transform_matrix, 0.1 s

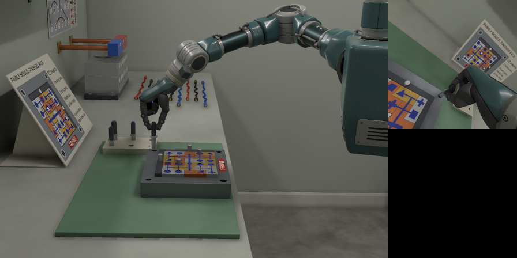R 603 -213 978, 1 0 -100, 97 26 1, 3, tips 15 33 124, 16 57 125, 7 45 62, -10 42 56, -22 42 51. Base. Camera 162 1100 1382, 23 -93 -29, -97 -25 2
matrix: -0.260 0.965 0.009 0.603 0.965 0.260 0.004 -0.213 0.002 0.010 -1.000 0.978; gripper: 0.003; thumb: 0.015 0.033 0.124; index: 0.016 0.057 0.125; middle: 0.007 0.045 0.062; ring: -0.010 0.042 0.056; little: -0.022 0.042 0.051
base: 0.000 0.000 0.000

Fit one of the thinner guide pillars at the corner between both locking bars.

matrix: -0.261 0.965 0.009 0.603 0.965 0.261 0.004 -0.213 0.002 0.009 -1.000 0.975; gripper: 0.000; thumb: 0.017 0.044 0.121; index: 0.018 0.047 0.122; ring: -0.010 0.043 0.055; little: -0.021 0.042 0.051
